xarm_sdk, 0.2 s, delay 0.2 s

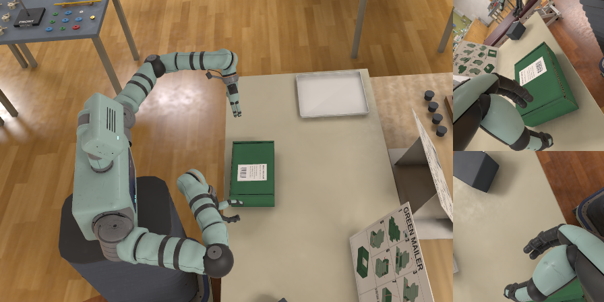R 432 -127 225, 93 -2 -37, -35 -34 -87, 50, tips 13 8 104, 18 70 106, 4 71 105. L 492 340 206, 0 1 -100, -13 99 1, 50, tips 13 -8 104, 18 -70 105, 3 -71 105. Base. Camera 425 -829 1519, 0 59 -80, 98 -15 -11
right.set_servo_cartesian([432.1, -126.5, 225.1, -113.1, -18.7, -83.3])
right.set_gripper_position(527)
right.move_thumb(12.7, 7.8, 104.4)
right.move_index(17.7, 70.3, 105.7)
right.move_middle(3.7, 70.5, 105.5)
left.set_servo_cartesian([492.0, 340.5, 206.5, 179.7, -0.2, -172.3])
left.set_gripper_position(530)
left.move_thumb(12.7, -7.8, 104.4)
left.move_index(17.7, -70.3, 105.2)
left.move_middle(3.3, -70.8, 105.0)
base.move(0.0, 0.0, 0.0)

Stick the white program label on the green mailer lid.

finish()
